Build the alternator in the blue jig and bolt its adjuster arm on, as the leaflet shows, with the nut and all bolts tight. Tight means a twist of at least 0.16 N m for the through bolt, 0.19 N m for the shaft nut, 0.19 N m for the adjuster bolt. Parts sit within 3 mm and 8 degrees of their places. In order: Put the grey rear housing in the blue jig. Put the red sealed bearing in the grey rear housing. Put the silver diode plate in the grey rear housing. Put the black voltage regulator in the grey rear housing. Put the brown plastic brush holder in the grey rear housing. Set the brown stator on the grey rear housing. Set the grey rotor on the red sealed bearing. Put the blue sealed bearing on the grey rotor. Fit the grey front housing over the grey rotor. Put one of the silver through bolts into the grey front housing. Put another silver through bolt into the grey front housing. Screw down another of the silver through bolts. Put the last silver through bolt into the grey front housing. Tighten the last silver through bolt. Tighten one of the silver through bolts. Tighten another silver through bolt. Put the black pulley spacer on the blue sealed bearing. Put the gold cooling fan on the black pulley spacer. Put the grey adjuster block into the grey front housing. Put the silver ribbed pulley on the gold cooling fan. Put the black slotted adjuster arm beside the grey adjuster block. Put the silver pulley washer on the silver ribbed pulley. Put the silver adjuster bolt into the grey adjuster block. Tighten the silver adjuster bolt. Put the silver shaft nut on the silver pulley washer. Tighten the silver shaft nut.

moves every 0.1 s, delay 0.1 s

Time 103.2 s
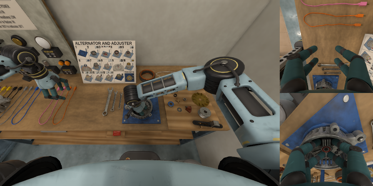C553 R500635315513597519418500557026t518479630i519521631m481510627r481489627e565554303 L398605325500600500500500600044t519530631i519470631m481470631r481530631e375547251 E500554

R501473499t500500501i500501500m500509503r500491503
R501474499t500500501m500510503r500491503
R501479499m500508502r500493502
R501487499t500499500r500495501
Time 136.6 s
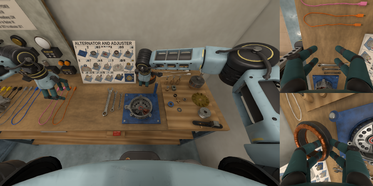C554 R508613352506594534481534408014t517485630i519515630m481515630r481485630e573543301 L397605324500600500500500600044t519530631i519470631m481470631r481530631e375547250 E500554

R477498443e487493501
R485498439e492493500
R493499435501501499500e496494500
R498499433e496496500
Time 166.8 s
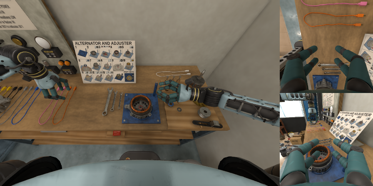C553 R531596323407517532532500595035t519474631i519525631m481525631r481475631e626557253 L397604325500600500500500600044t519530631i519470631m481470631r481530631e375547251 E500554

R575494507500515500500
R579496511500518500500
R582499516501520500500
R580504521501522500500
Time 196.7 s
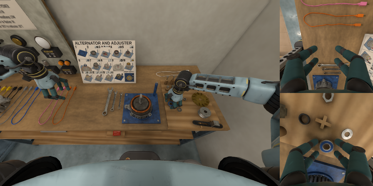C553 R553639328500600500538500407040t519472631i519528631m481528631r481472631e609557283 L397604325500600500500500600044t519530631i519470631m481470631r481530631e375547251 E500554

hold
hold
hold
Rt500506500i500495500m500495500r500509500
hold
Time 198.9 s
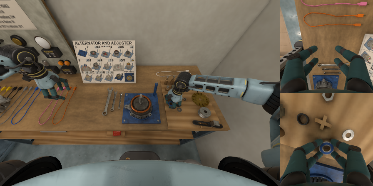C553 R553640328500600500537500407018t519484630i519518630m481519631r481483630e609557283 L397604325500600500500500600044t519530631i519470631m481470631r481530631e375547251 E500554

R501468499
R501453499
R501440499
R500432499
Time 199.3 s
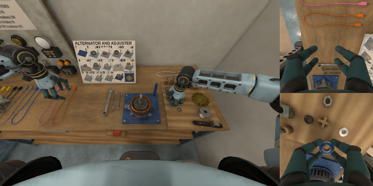C554 R553629328500600501537501407018t519484630i519518630m481519631r481483630e610553282 L397605325500600500500500600044t519530631i519470631m481470631r481530631e375547251 E500554

R500428499i500494498m500492498r500507498
R500428498r500506498
R497434498m500493498
R491443497i500495498r500505498e494479504
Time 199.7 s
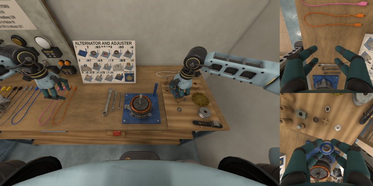C553 R553606328500600501537501407018t519484630i519518630m481519631r481483630e612546279 L397605325500600500500500600044t519530631i519470631m481470631r481530631e375547251 E500554

R477459495t499503499m500494498e486481512
R463474493
R448487491
R439494489t500504499m500493497r500506498
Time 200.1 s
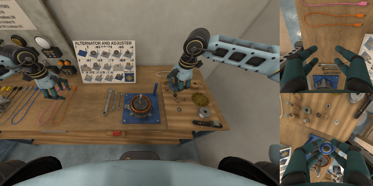C553 R544593327500600501537501407018t519483630i519518630m481519631r481483630e609540282 L397604325500600500500500600044t519530631i519470631m481470631r481530631e375547251 E500554

R434497488i500494498m500492497r500507498
R433499487t500505499
R433499487
R436500488e449494523
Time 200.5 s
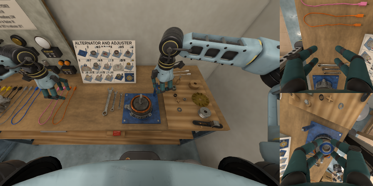C554 R523593323501600500537500407018t519484630i519518630m481519630r481483630e596537292 L397604325500600500500500600044t519530631i519470631m481470631r481530631e375547251 E500554

R445502490
R457505492t499503499i500496499m500494499r500505499
R474509494t499502499i500497499m500495499r500504499
R487510496m500496499r500503499
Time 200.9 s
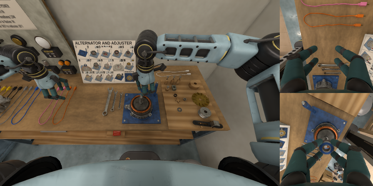C553 R506594321501600500537500407018t519484630i519518630m481519630r481483630e580536299 L398605325500600500500500600044t519530631i519470631m481470631r481530631e375547251 E500554

R496508498i500498499
Rm500496499
Ri500496499m500495498r500504498
Rt500504499i500495499m500493498r500506498
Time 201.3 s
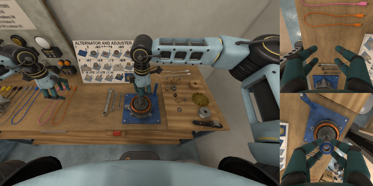C554 R503596320500600500537500407019t519483630i519518630m481519631r481483630e577537300 L398604325500600500500500600044t519530631i519470631m481470631r481530631e375547251 E500554

Ri500494498
Ri500494498m500492497r500507498
hold
Rm500493498r500506499
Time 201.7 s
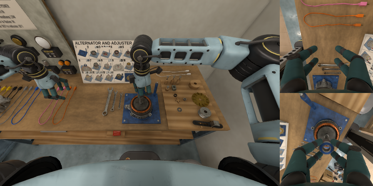C553 R503596320500600500537500407018t519484630i519518630m481519630r481483630e577537300 L398604325500600500500500600044t519530631i519470631m481470631r481530631e375547251 E500554

R502499499i500495499
Ri500496499m500495499r500505499
Rt499503499
Rt499502499i500497499r500504498
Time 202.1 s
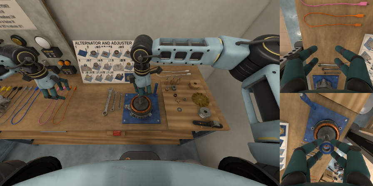C553 R503596320500600500537500407018t519484630i519518630m481519630r481483631e577537300 L398604325500600500500500600044t519530631i519470631m481470631r481530631e375547251 E500554

Rm500496499r500503499
Ri500498500r500502499
Ri500497499r500503498
R501500499t500504499i500495498m500493498r500506498
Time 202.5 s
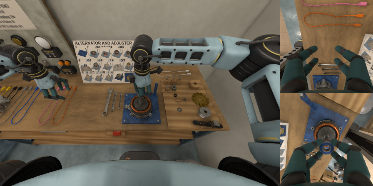C553 R503596320500600500537500407019t519483630i519518630m481519631r481483630e577537300 L398604325500600500500500600044t519530631i519470631m481470631r481530631e375547251 E500554

R501502499i500494498
R501504499t500505499i500493498m500491497r500507498
R501506498
R500506498i500494498m500492498
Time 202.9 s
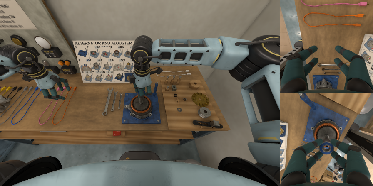C553 R503597320500600500537500407018t519484630i519518630m481519630r481483630e577538300 L398604325500600500500500600044t519530631i519470631m481470631r481530631e375547251 E500554

R500505498t499503499i500495498m500494498r500506498
R500504499i500496499m500495499r500504499
R501504499t499502499i500497499m500496499r500503499
R501505499i500498499m500497499
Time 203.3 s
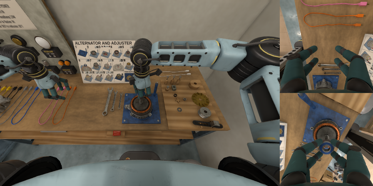C553 R503599320500600500537500407018t519483631i519518630m481519631r481483630e577538300 L398604325500600500500500600044t519530631i519470631m481470631r481530631e375547251 E500554

R501506499t500502499r500503499
R501510499i500497499m500495498
R501515499t500504499i500495499m500493498r500505499
R501521499t499505499i500493498m500491497r500507498
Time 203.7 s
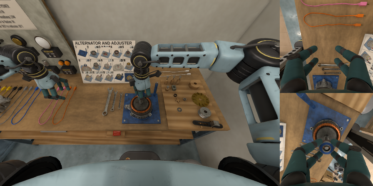C553 R503602320500600500537500407019t519483630i519518630m481519630r481483630e577539301 L398604325500600500500500600044t519530631i519470631m481470631r481530631e375547251 E500554

R501526498t499506498i500492497m500491497r500508497
R501526499t499505498
R502525498t500504499i500495498m500493498r500506498
R502521499t500503499i500496499m500494498r500505499
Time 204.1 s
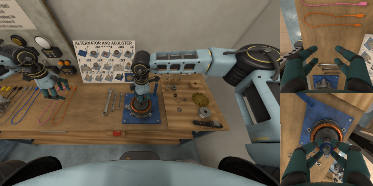C554 R503611320500600500537500407017t519484630i519518630m481519630r481483630e576544301 L398604325500600500500500600044t519530631i519470631m481470631r481530631e375547251 E500554

R501515499
R501511499
R501508499
R501506499t499503499m500495498r500505498
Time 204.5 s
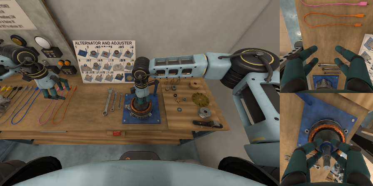C553 R503615320500600500537500407018t519484630i519518630m481519630r481483630e576546301 L398604325500600500500500600044t519530631i519470631m481470631r481530631e375547251 E500554

R501504499i500496499m500495499r500504499
R501503499i500497499
Ri500496499
hold
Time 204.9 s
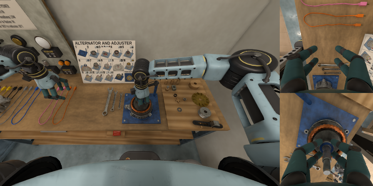C553 R503617320500600500537500407018t519484630i519518630m481519631r481483630e576547302 L398604325500600500500500600044t519530631i519470631m481470631r481530631e375547251 E500554

hold
Rt500501499i500498499m500498499r500502499
Rt500500501i500501500m500501500r500501500
R501500499t500498500i500502500m500502500r500498500
Rt500496500i500504500m500504500r500495500
Rt500491499i500508500m500508500r500491500
Rt499490500i500510501m500509500r500490500
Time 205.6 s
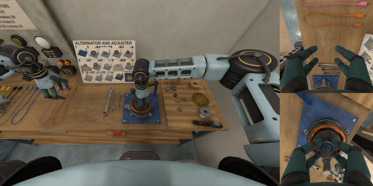C553 R503617320500600500537500407026t519479630i519522630m481523631r481479630e576547302 L398604325500600500500500600044t519530631i519470631m481470631r481530631e375547251 E500554

Ri500506501m500505501r500494501
Rt500497501i500502501m500501501
Rt500500501
Rm500499500
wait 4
R501497499
R501492499
